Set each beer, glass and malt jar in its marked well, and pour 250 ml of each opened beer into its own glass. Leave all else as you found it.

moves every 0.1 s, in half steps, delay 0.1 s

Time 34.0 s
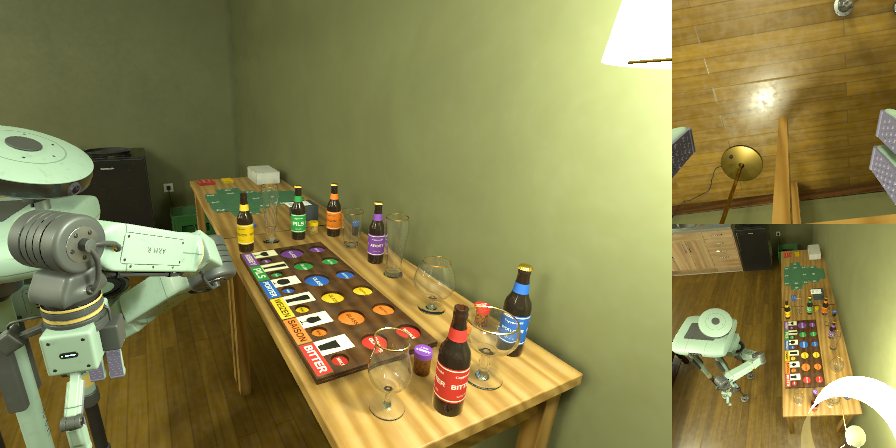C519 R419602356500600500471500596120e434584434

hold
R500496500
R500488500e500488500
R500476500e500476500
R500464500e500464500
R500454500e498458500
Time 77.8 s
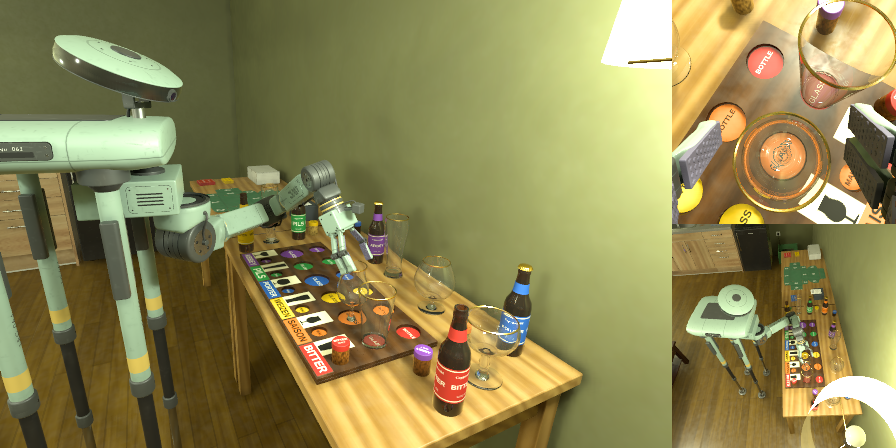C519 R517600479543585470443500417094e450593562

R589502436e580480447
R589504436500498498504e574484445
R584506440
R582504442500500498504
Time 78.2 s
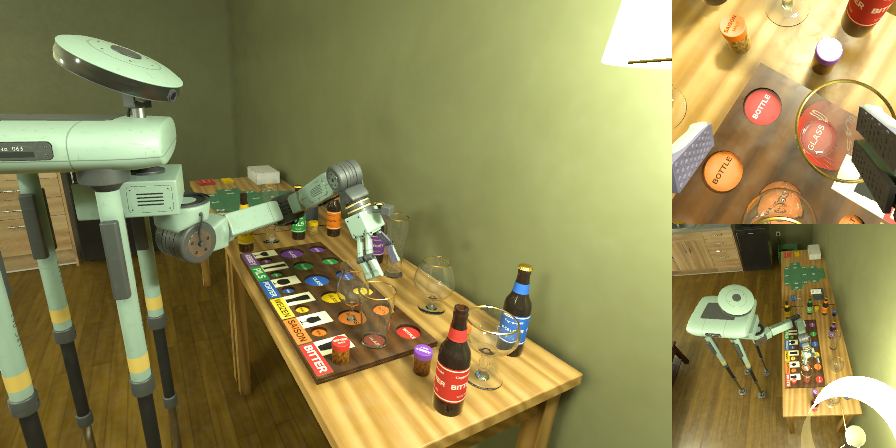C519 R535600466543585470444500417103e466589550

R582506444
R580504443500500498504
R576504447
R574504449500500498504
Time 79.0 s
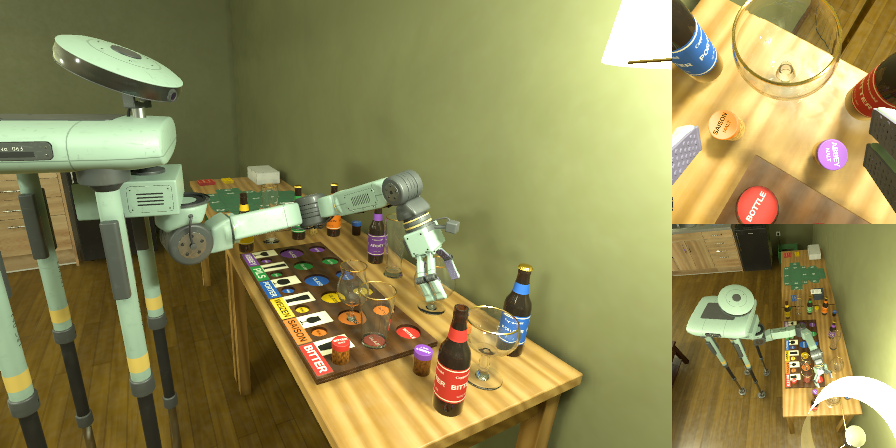C519 R568602442543586471444500417115e485582523

R565504454
R563506458
R557504462
R546504469
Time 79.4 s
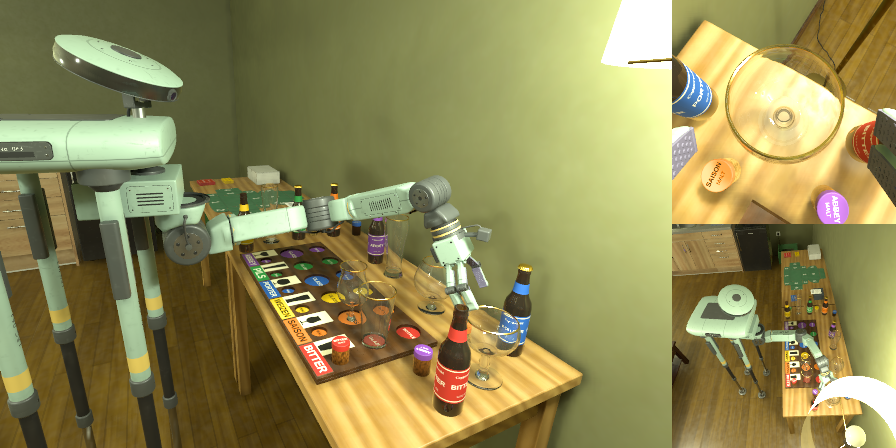C519 R581602433543585470444499417118e491580509

R525502484
R510502495
hold
hold
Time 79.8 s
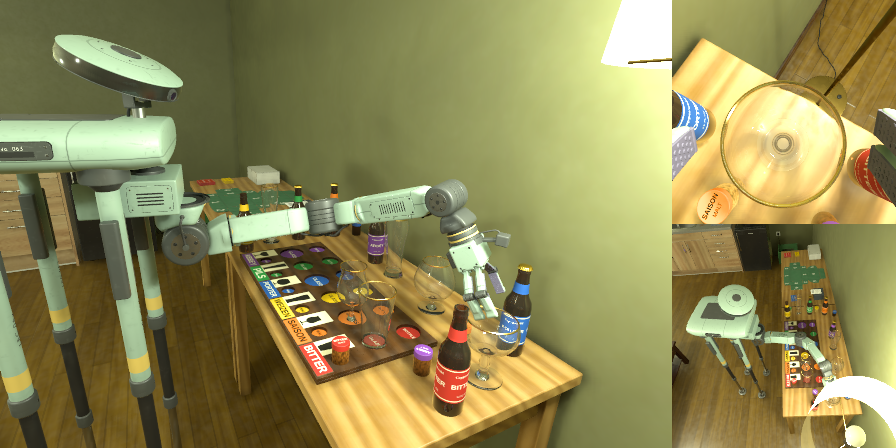C519 R584603431544585470444500417118e492580504

R502514500502500498500
R504528498502502498500
R506540496
R506542498
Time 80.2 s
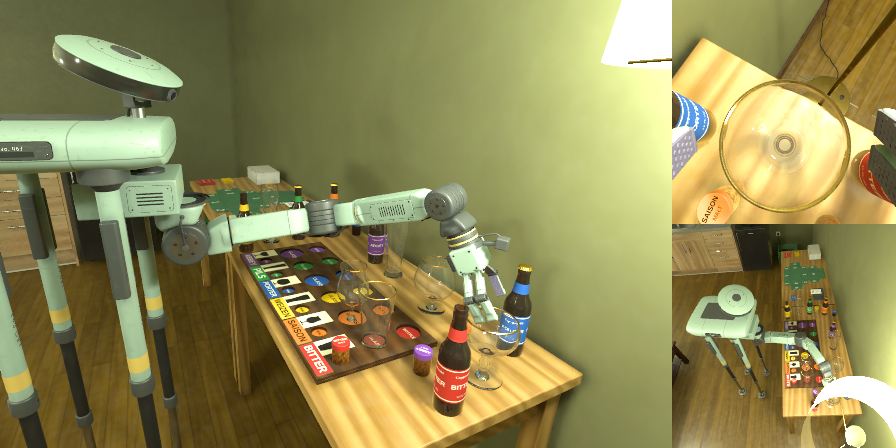C519 R585607430544585471444501417118e492582505

R504538498
R502530498
R502516498
hold
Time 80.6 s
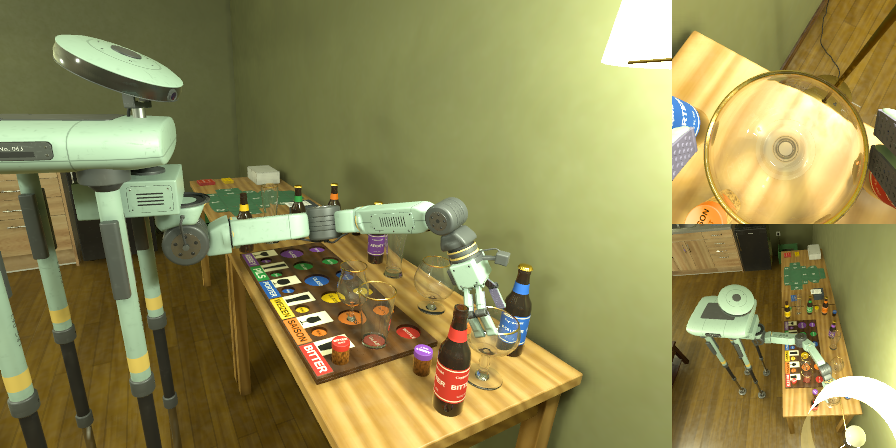C519 R585614430544585471443501418118e492585505

hold
R500500500500500500484
hold
hold
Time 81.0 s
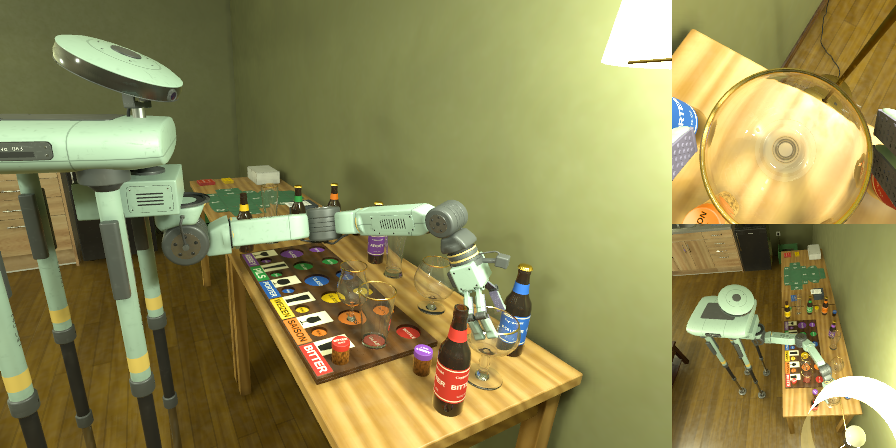C519 R585614430544585471443501418117e492585505

hold
hold
hold
hold
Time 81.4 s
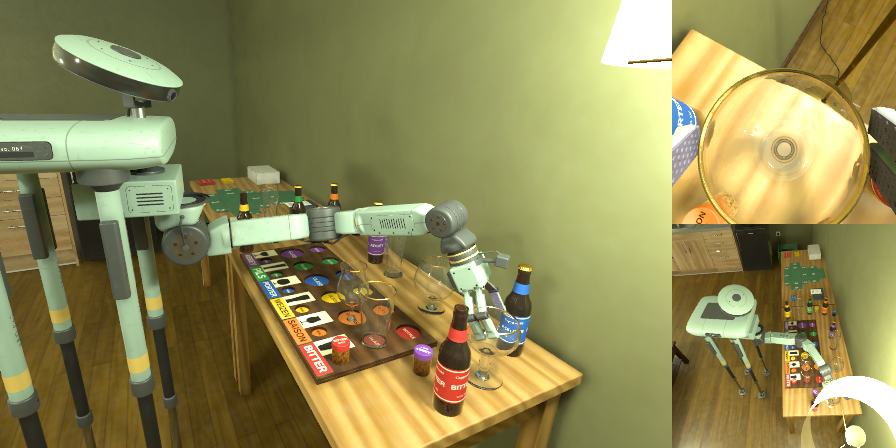C519 R585613430544585470443501418112e492585505

hold
R500496502
R500488502
R500476500
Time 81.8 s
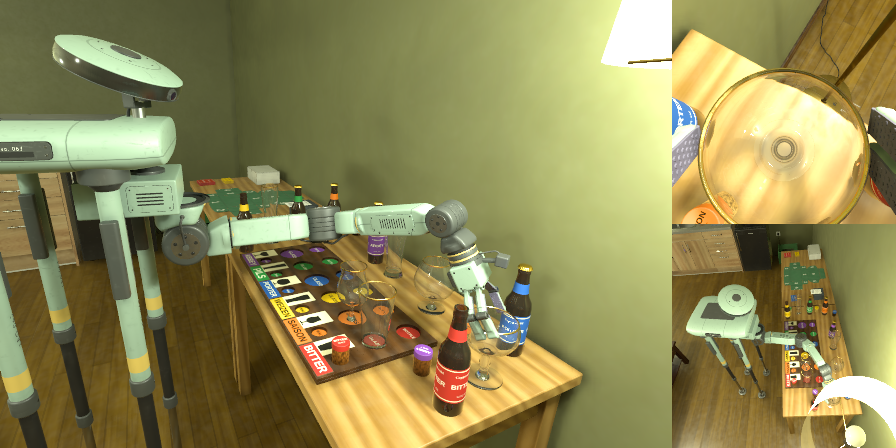C519 R585613430544585471444501417112e492585505

R500466498
R498464498
R498468500
R498478500
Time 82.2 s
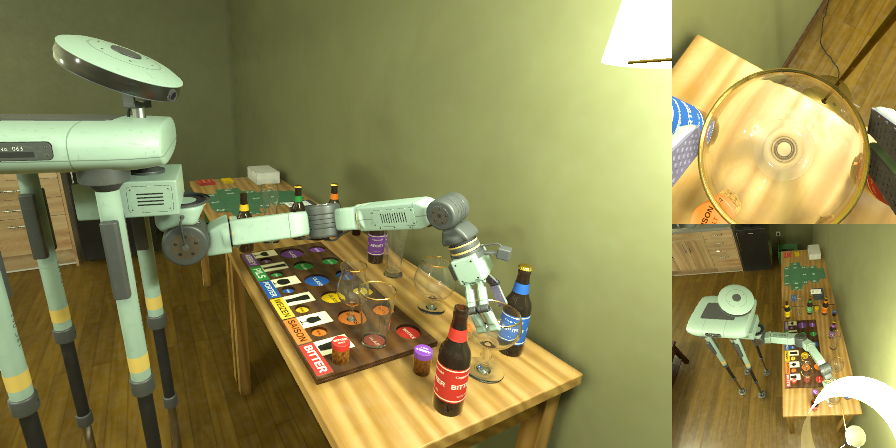C519 R585608430544585471443501418112e492581504

hold
hold
hold
R500474500500496500500
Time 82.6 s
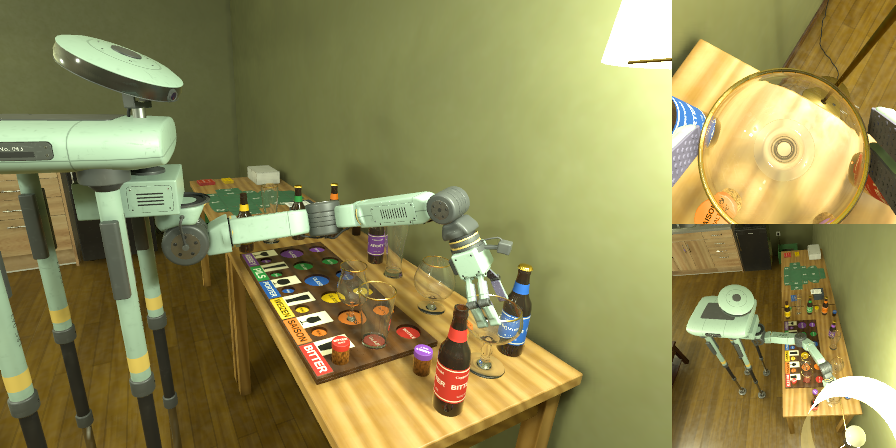C519 R585606430544585471443501418112e492581504

R500448502498492500500e499480490
R494418506500488500500
R489408513500484500500
R478396529500478498500
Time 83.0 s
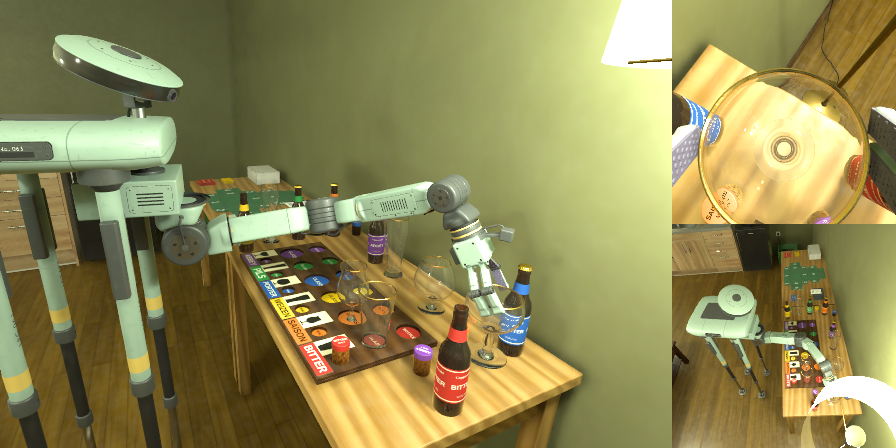C519 R585592431546585474450500413112e492574501

R465404548500476498500
R449422567500476500500
R438442580500476502500
R432468589500478502500
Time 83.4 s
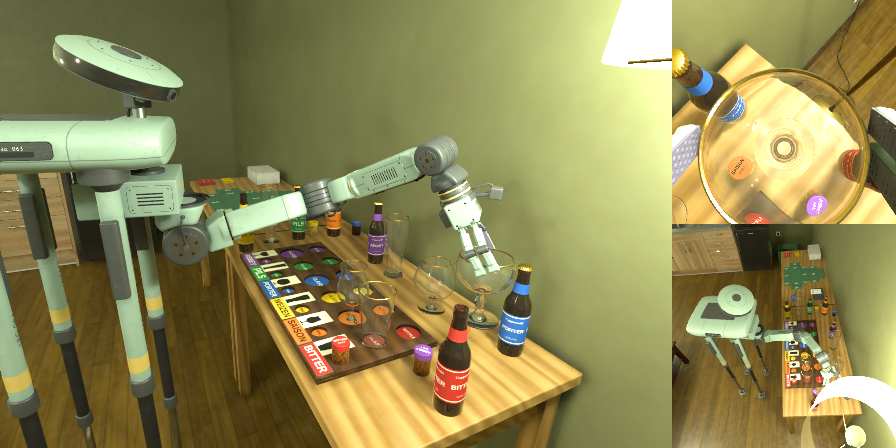C519 R577577441550585481464501407112e487565511

R427484595500480500500e461504596
R427496595500480500500e457510593
R427500595500482502500
R425502597500482504500
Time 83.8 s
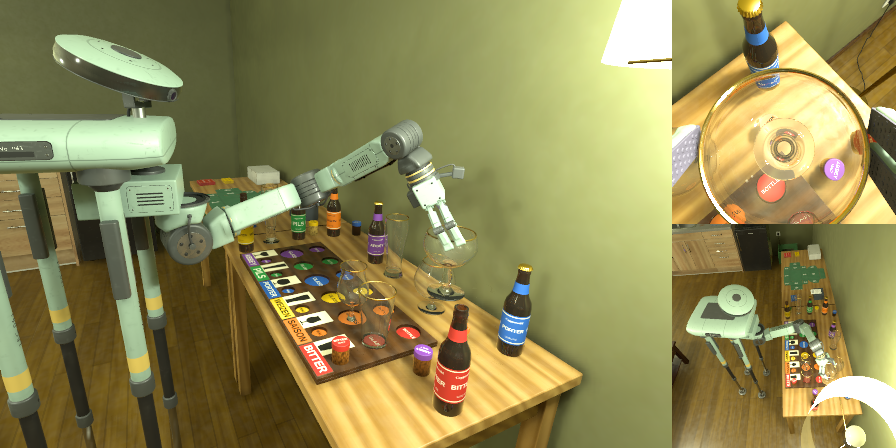C519 R561574463553584490480501402112e478566531

R425500595500482502500
R427502595500480502500
R427502593500482502500
R425500595500482502500e423500571
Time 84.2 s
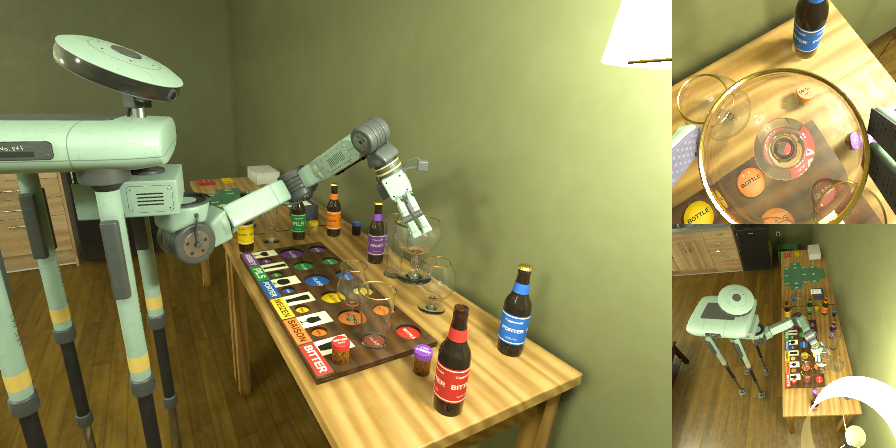C519 R547574480553584496492500400112e465567547

R427500593500482502500e413490566
R425500597500480502500
R425500597500480502500
R425500595500482502500e396490551
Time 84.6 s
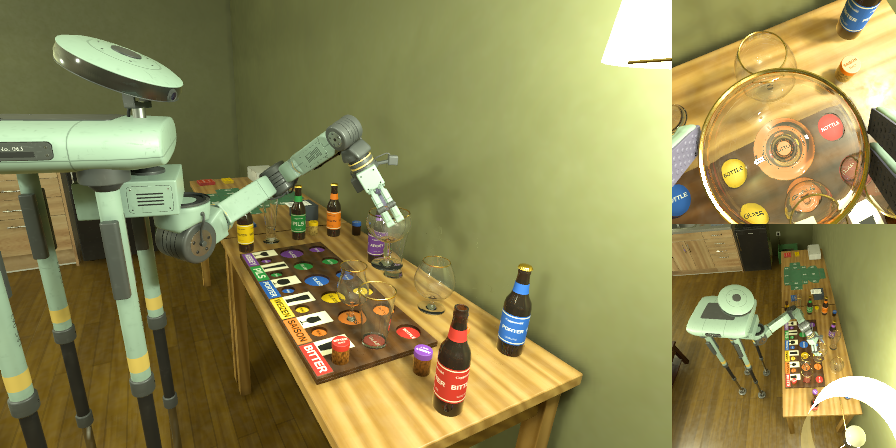C519 R532575499553585503505500400112e447567560

R427500593500482502500e393488545
R425500597500482500500
R427500593500482500500e398504531
R427502595500480502500e386494524
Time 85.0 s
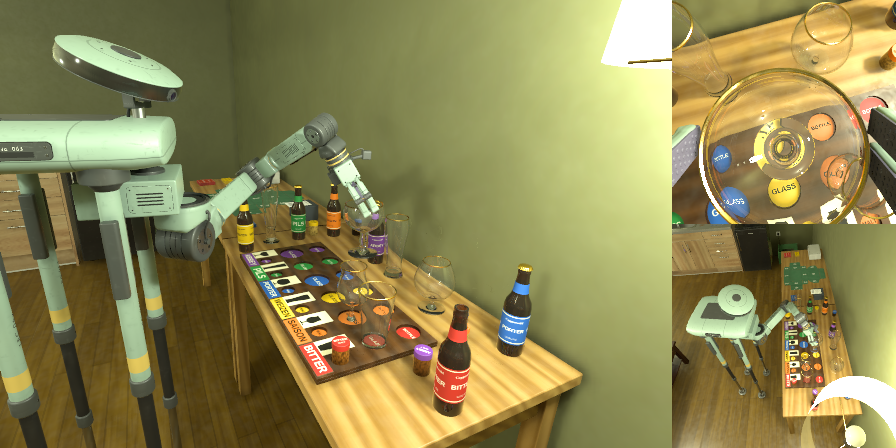C519 R518575519553584509517500402112e425567568

R425502595500480502500e388502518
R425508593500482500500
R427516593500482500500
R429522591500482502500
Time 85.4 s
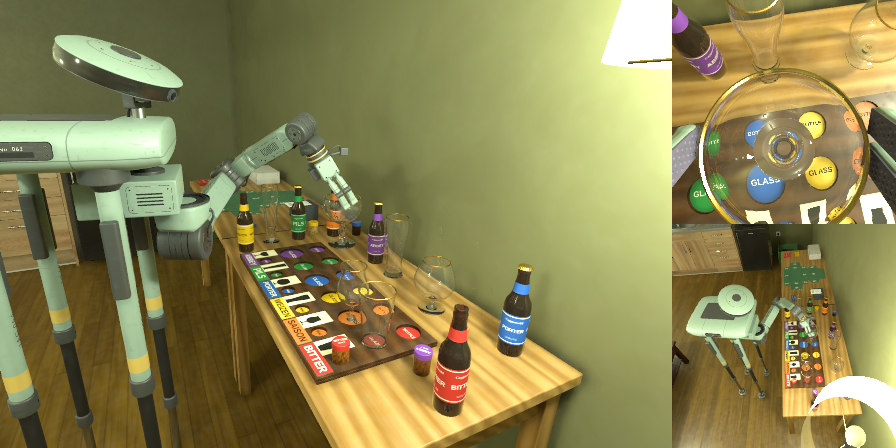C519 R501577540551585517532500405112e404570572

R432528589500480502500e396516495
R434534586500480500500e395514489
R432536583500482500500
R434540582500482502500
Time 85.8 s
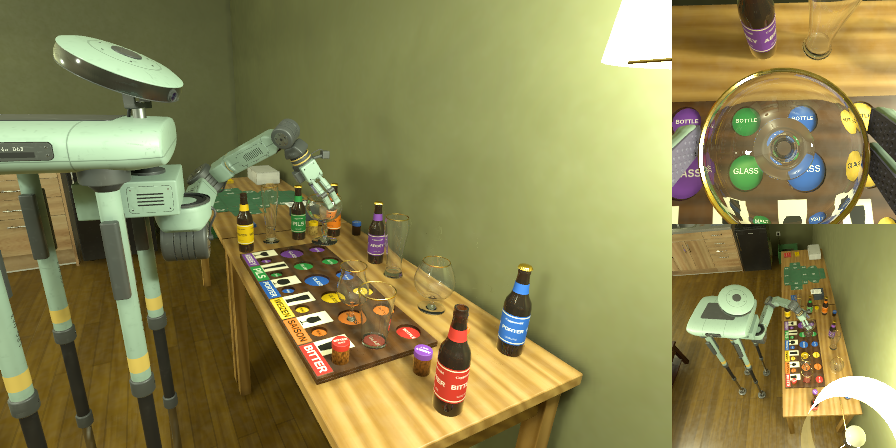C519 R489583556548585523543500410112e383576570

R438542578500482502500
R441542576500484502500
R441540574500484500500
R443540572500484500500
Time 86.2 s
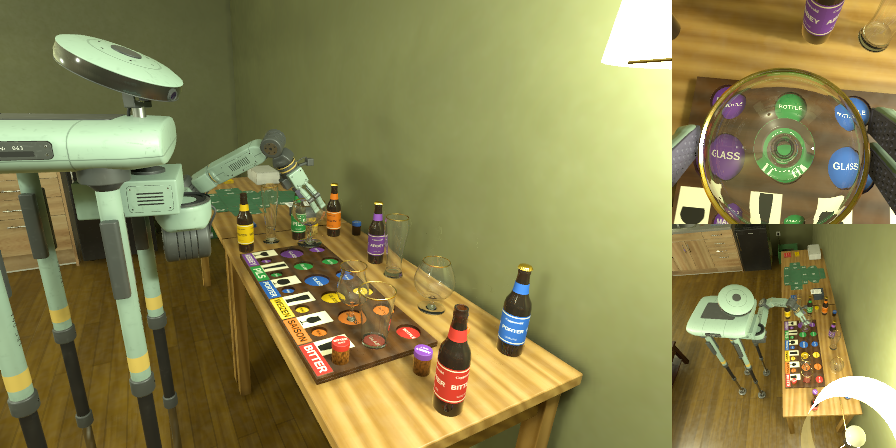C519 R476592573545585528553500415112e370586567

R443540572500482500500
R445540568500484500500
R450542561500486500500
R465544540500490502500
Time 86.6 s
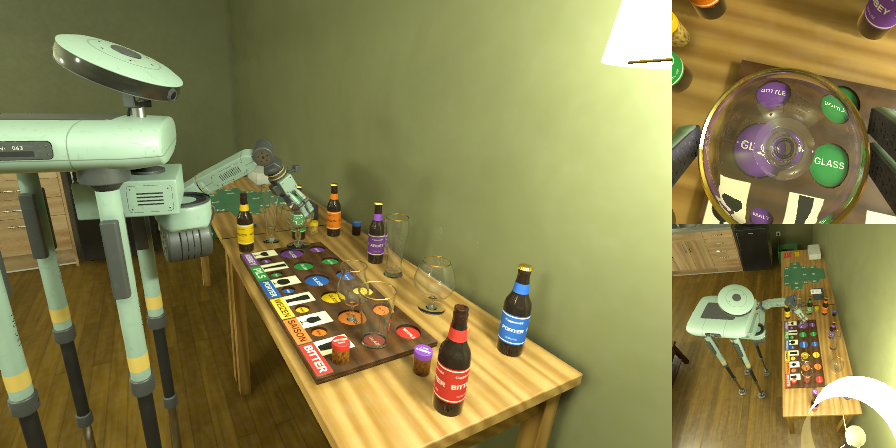C519 R464602589541585533563500423112e360594562

R483542521
R496526506
hold
hold
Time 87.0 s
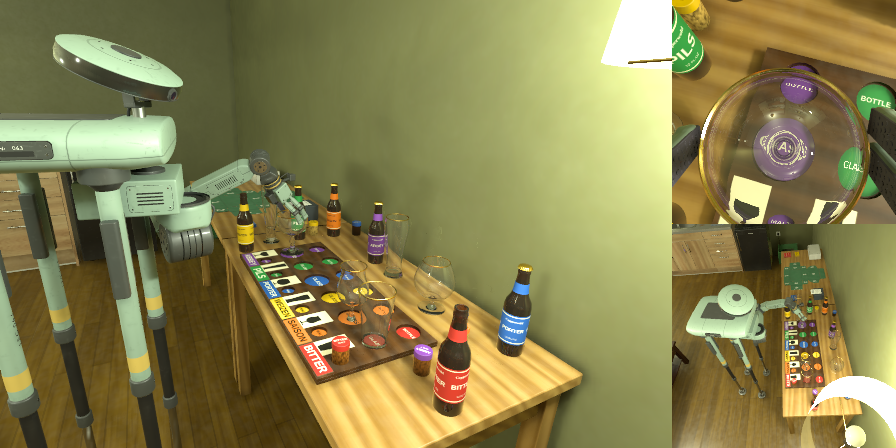C519 R461608592540585534565500424112e358598561

R500498500
hold
R498498502
R496498502
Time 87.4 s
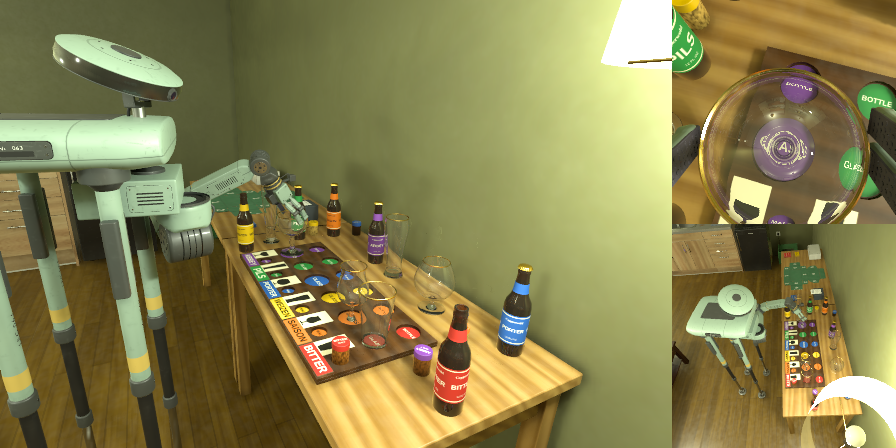C519 R462609592540585534565500424112e358598561

R496502502
R498506500
R500508500
R500508500
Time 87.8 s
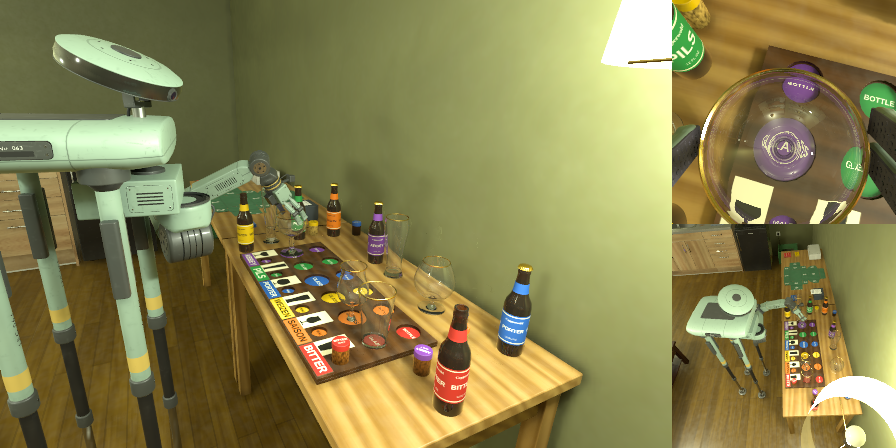C519 R461610592540585534565500424112e357599560

R500508500
R500508498
hold
hold
